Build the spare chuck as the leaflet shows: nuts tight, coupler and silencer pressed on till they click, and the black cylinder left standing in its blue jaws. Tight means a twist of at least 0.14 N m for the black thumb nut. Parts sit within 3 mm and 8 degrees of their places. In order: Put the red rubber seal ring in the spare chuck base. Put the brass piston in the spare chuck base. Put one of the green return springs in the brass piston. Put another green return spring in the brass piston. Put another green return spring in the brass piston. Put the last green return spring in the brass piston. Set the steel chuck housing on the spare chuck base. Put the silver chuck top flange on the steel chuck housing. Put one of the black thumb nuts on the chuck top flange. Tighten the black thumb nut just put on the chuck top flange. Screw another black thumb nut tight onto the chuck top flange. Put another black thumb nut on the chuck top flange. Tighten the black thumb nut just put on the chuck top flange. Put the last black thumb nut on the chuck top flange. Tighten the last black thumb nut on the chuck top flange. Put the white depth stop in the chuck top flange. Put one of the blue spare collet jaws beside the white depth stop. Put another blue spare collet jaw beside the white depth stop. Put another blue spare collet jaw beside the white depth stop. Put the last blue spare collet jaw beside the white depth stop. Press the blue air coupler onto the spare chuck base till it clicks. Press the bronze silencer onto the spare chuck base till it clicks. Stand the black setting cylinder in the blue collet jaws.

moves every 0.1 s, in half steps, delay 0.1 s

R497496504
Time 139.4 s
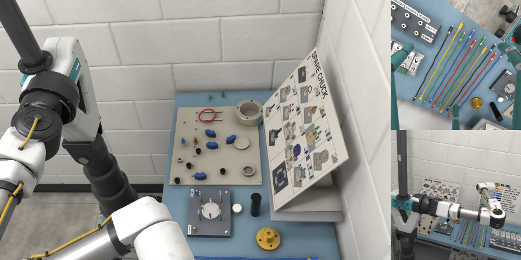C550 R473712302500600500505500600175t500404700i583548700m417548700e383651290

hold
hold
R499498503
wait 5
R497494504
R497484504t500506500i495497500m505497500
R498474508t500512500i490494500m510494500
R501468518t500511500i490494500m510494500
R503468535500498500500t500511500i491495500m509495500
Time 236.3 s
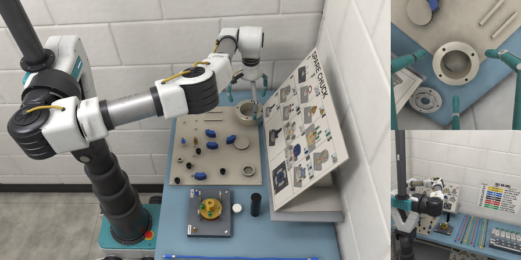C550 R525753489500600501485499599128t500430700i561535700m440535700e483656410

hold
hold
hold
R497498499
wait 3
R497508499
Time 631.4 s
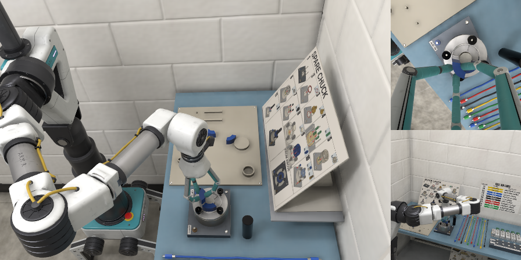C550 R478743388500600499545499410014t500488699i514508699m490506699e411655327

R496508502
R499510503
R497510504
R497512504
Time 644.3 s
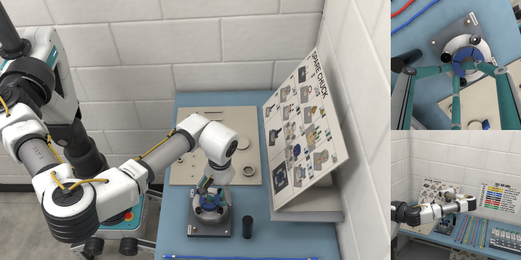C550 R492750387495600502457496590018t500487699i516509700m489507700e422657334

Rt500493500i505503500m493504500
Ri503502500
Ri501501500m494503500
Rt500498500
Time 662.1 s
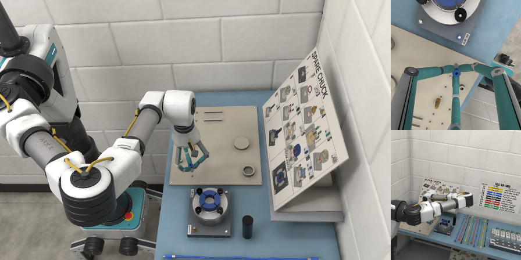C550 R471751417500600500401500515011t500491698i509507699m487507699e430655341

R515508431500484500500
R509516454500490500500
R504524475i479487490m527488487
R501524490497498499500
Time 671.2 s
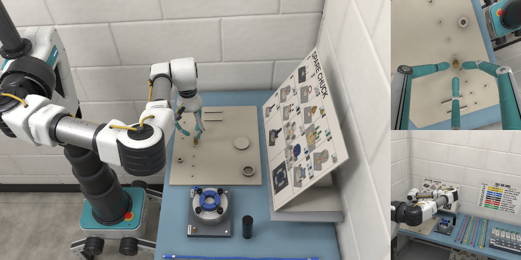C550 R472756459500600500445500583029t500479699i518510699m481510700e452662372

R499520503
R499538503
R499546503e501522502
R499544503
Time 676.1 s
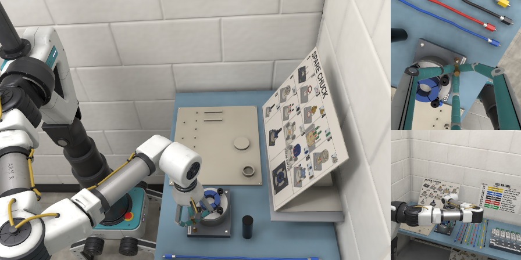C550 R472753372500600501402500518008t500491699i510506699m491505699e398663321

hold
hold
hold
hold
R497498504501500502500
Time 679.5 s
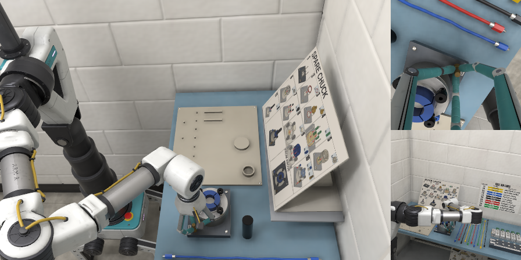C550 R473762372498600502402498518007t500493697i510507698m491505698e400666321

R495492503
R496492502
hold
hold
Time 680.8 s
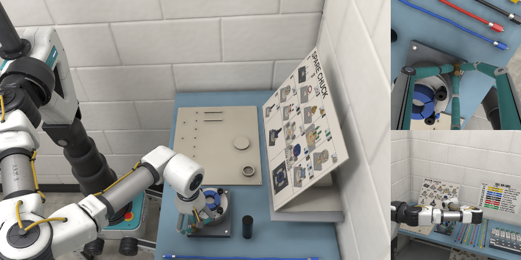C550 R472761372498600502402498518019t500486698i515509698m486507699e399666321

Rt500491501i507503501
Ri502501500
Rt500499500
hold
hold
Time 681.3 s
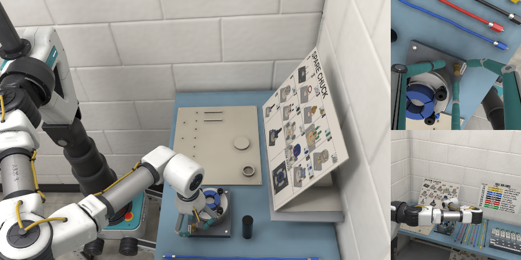C550 R472761372498600502402498518048t500469699i526515699m474515699e399666321

R498490501
R498476501
R501454502500502500500
R504432503500506500500
R511412503499514498500e499470498
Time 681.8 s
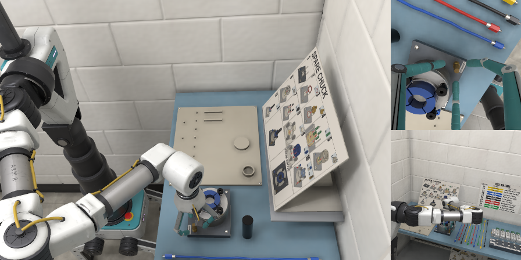C550 R473757372498600502402498518048t500469699i526515699m474515699e399665321

R517398502497522499500
R534398500497530499500
R554412498498536501500
R580434497498540501500
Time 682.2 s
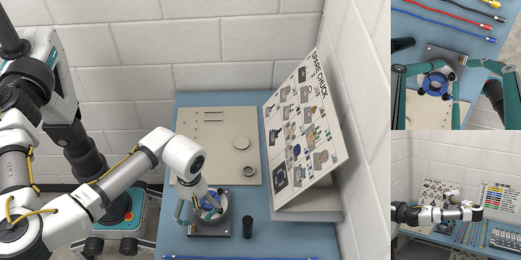C550 R477741371499600501405499531048t500469699i526515699m474515699e399660321

R602456495497544499500
R615474494497546499500
R618488495499544498500e585488552
R607494496498538496500
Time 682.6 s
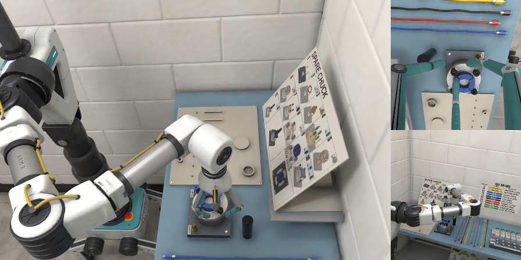C550 R494734370499600501416499554048t500469699i526515699m474515699e411657327

R591496496498528496500
R567502498498520496500
R546514497499514498500
R527526499
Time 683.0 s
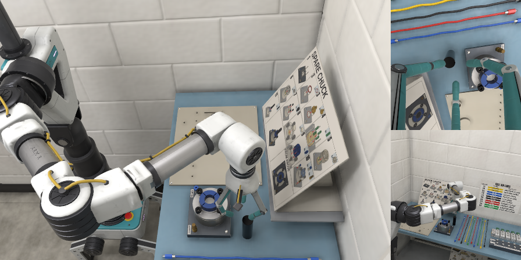C550 R509735369500600500426500567048t500469699i526515699m474515699e422656335

R513532500499504498500
R503528501
hold
hold
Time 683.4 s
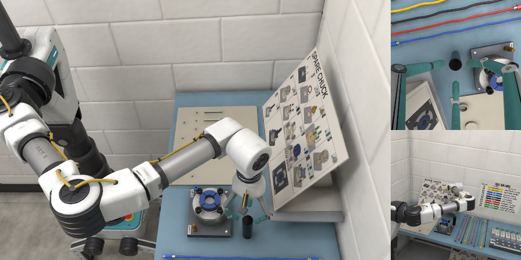C550 R512740369500600500428500569048t500469699i526515699m474515699e425658337

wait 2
R499498503
R499500503
R499510503
R498526501500502500500
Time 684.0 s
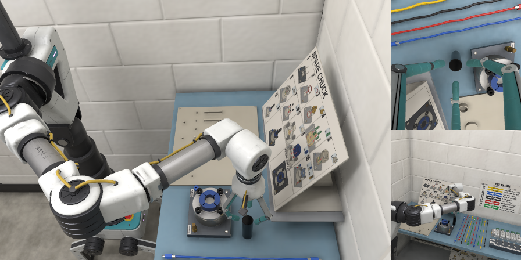C550 R512740369500600500428500569048t500469699i526515699m474515699e425658337

R500544500
R500556500e507518505
R501554502
R498544501
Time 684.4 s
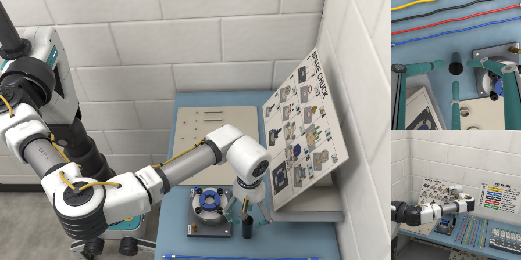C550 R512747368500600500429500570048t500469699i526515699m474515699e426661337

R496526502499502498500
hold
hold
hold
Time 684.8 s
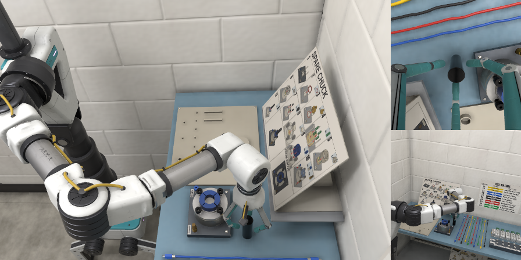C550 R512753368500600500429500570048t500469699i526515699m474515699e426663338

Rt500502500i498499500m502499500
Rt500504500i496498500m504498500
Rt500504500m504498500
Rt500504500i496498500m504498500
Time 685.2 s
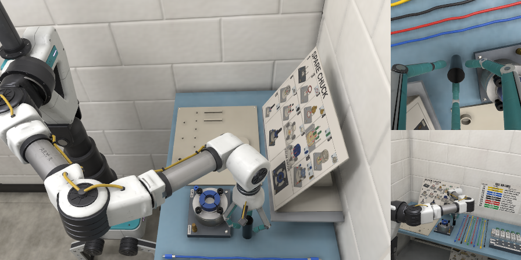C550 R512753368501600500429501571042t500473699i524514699m476514699e426663338

R499496503t500504500i496498500m504498500
Rt500504500i496498500m504498500
Rt500504500i496498500m504498500
Rt500504500i496498500m504497500
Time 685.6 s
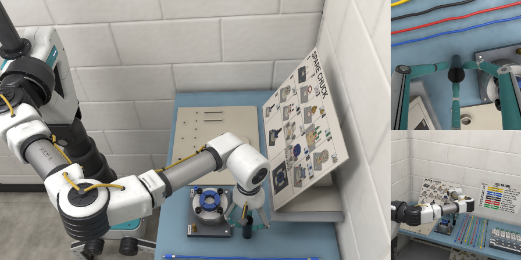C550 R512753368501600500429501571032t500478699i519511699m481511699e427663338

Rt500504500i501500500m500499500
Rt500501500i498499499m502499499
Rt500506498i490494497m510494497
Rt500512496i482490494m518489494
R496494502t500516494i479488492m522487491
R496482502t500515495
R496462502
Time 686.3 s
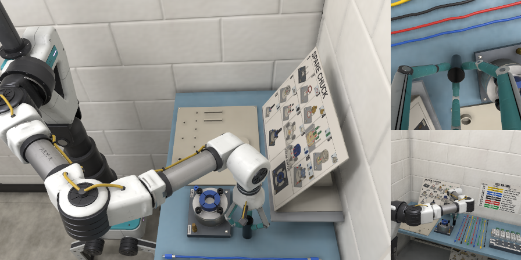C550 R512753368500600500429501571026t500481699i517510699m483510699e427663338

R496434505500498500500
R490410507i479488492
R484386513500496500500
R477376520e487454493
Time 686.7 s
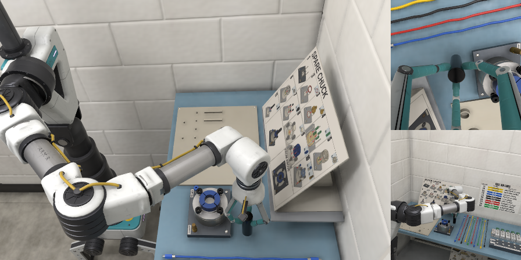C550 R512745368501600500429501570026t500482698i517510699m483511699e425660337

R461384528498494501500e481456490
R442406541499494503500e474462485
R419438556499494503500e464480476
R404464566501494502500e461486474
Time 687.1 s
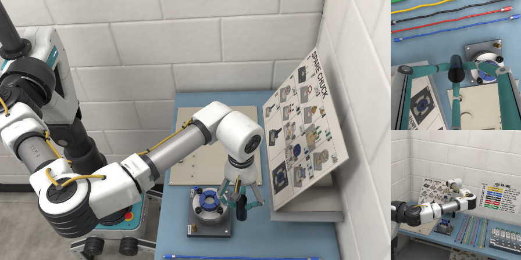C550 R507726372501600499427501568026t500482698i517510699m483511699e422652335

R403484569
R413494561501496502500
R435502547
R455510534
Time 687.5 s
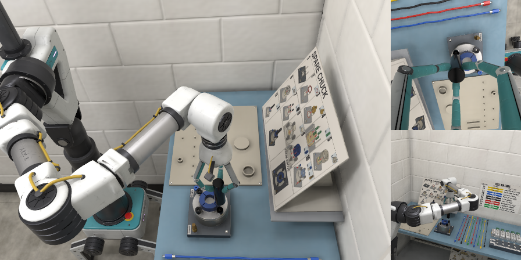C550 R491722383501600499425501566026t500482698i517510699m483511699e416651331

R472520520501498502500
R483526511
R492522507
Ri479489492
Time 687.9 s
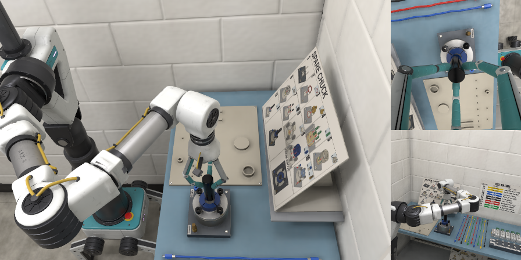C550 R485725387500600500424500565026t500482698i517510699m483511699e414652330

hold
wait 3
R498496501
R498500501
R498504501
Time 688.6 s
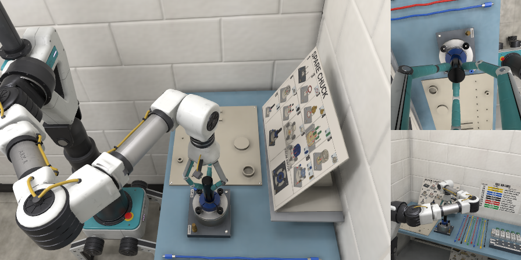C550 R485727387500600500424500565026t500482698i517510699m483511699e414653329

R496508502
R496508502
R497508504
R499508503
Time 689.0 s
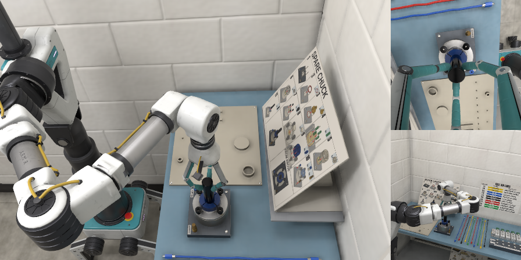C550 R485729387499600500424500565026t500482698i517510699m483511699e414653329

R499510503
R498496501
hold
hold
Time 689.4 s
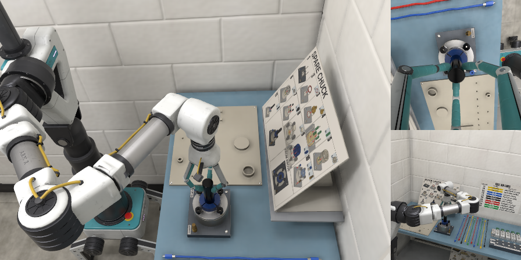C550 R485731387499600500424500565026t500482698i517510699m483510699e415654329

hold
hold
hold
hold
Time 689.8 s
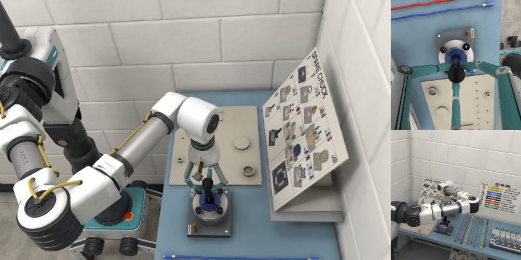C550 R485729387499600500424500565026t500482698i517510699m483510699e414654329

R497494504
R497492504
hold
R496492502502500499500
R496498502
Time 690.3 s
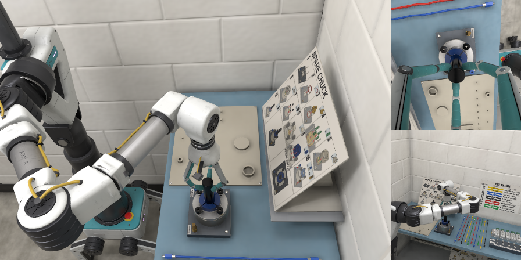C550 R485729387500600500424500565026t500482698i517510699m483510699e414654329

R498502501
R498506501
R499508503
R497508504
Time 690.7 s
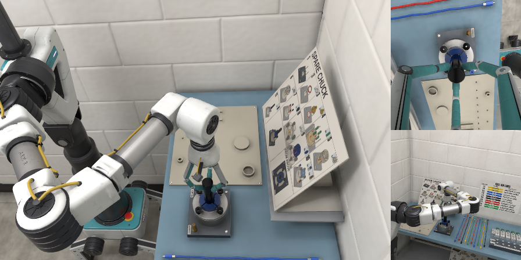C550 R485730387500600501424499565026t500482698i517510699m483510699e414654329

R496510502
R496508502
R496508502
hold
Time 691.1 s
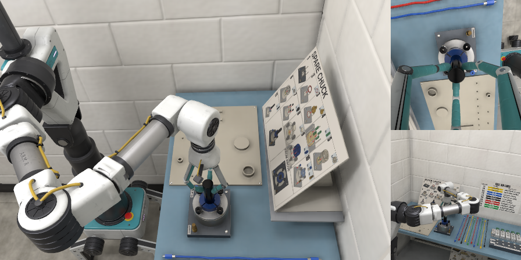C550 R485732387500600501424499565026t500482698i517510699m483510699e414655329

R497500504
hold
Rt500513496i479489492m522488491
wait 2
Rt500507498i489495497m511494496
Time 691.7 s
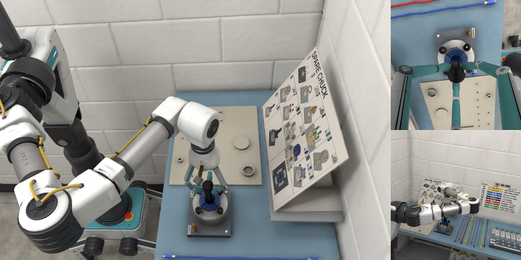C550 R485733387500600501424499565027t500481698i517511699m483511699e414655329

Rt500501500i500500501m500499500
Rt500499500i501500500m499500500
Rt500498500i501500500m499501500
Rt500498500i501501499m499501500
Rt500498500i502501500m498501500
Rt500492500i507504500m493504500
Rt500486500i512506500m489506499
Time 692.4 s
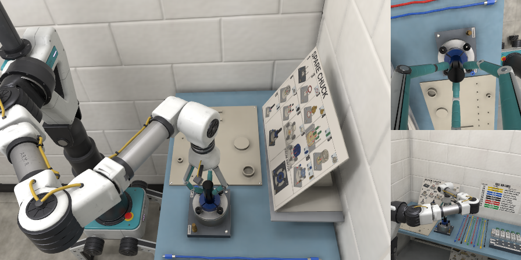C550 R485733387500600501424499565034t500477699i520512699m479513700e414655329

Rm491505500
Rt500494501
hold
hold
hold
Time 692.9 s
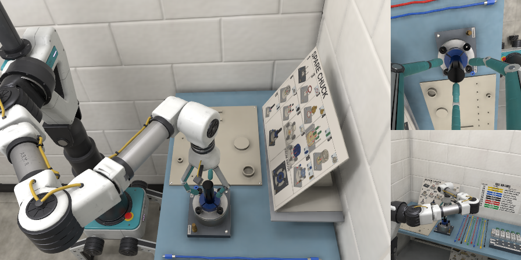C550 R485733387500600501424499565059t500464700i531518699m469518700e414655329

hold
R497490504
R497478504
R493462513
R488450527
R480446552
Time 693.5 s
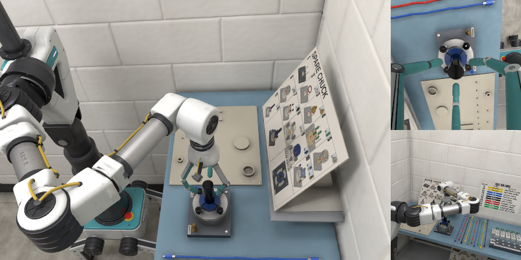C550 R485729388500600501424499565059t500464700i531518699m469518700e414655329

R473448576e521472518
R465454594e530470525
R462460605e534470529
R462466602e535474531
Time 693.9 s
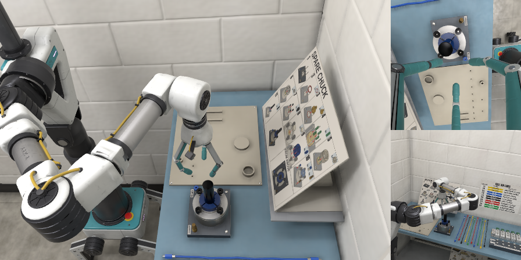C550 R481721400500600501424500565059t500464700i531518699m469518700e417650332

R466470592
R472476574
R480480554
R485488535
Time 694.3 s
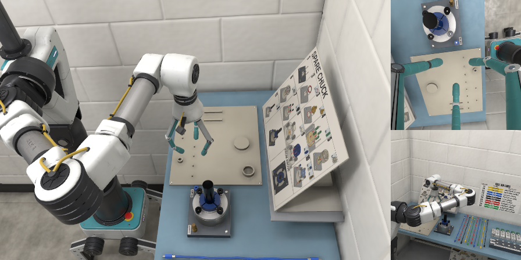C550 R475716415500600500424500565059t500464700i531518699m469518700e424645338

hold
R495496507
hold
hold
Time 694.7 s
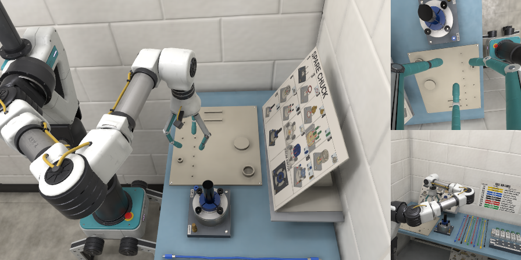C550 R474715418500600501424500565059t500464700i531518699m469518700e426644340

hold
hold
hold
hold
